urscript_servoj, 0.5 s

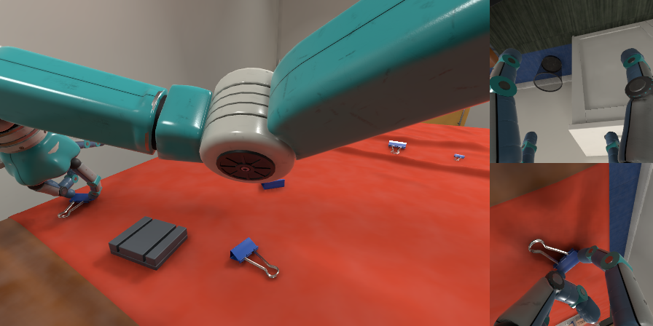R joints 63 5 -37 67 11 -107 88, 588 -100 760, 34 -34 -88, 61 -63 48, 64, tips 0 23 83, 19 0 125, 0 100 105, -19 0 125. L joints 67 70 -46 121 74 -94 24, 476 286 904, 36 4 -93, -73 63 -26, 126, tips 0 73 123, 73 0 123, 0 -73 123, -73 0 123. Torso joints 324. Base. Head -43 22. Camera 146 -63 951, 68 -63 -37, -68 -73 0
servoj([1.0942, 0.0923, -0.6433, 1.1633, 0.1947, -1.8623, 1.5374]) # right
rq_move(126) # right
set_thumb([0.000, 0.023, 0.083]) # right
set_index([0.019, 0.000, 0.125]) # right
set_middle([0.000, 0.100, 0.105]) # right
set_ring([-0.019, 0.000, 0.125]) # right
servoj([1.1697, 1.2198, -0.7999, 2.1191, 1.2928, -1.6407, 0.4248]) # left
rq_move(0) # left
set_thumb([0.000, 0.073, 0.123]) # left
set_index([0.073, 0.000, 0.123]) # left
set_middle([0.000, -0.073, 0.123]) # left
set_ring([-0.073, 0.000, 0.123]) # left
set_torso([0.324])
set_base([0.000, 0.000, 0.0000])
set_head([-0.7493, 0.3804])

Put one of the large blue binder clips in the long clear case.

servoj([1.0974, 0.1069, -0.6315, 1.1947, 0.1997, -1.8924, 1.5303]) # right
rq_move(125) # right
set_thumb([0.000, 0.023, 0.085]) # right
set_index([0.012, 0.000, 0.122]) # right
set_ring([-0.012, 0.000, 0.122]) # right
set_base([0.000, 0.000, -0.0002])
